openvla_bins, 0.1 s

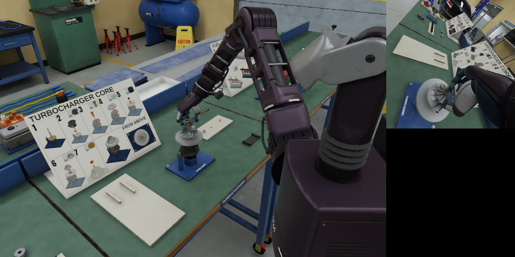R -17 -13 1020, 3 84 54, -95 19 -23, 3, tips 15 28 90, 16 49 92, 6 37 56, -8 34 51, -18 33 46. Base. Camera 716, -3 -84 -54

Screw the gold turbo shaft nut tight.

128 127 128 130 161 149 0 128 128 128 128 128 128 128 128 127 128 128 127 128 128 127 128 128 128
